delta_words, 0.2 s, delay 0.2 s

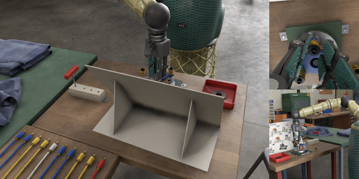R 56 543 785, 0 100 -1, -68 1 73, 26. Camera 658, -4 62 78, 100 7 0

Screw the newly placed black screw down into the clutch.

R right 1 down 1 ccw 49
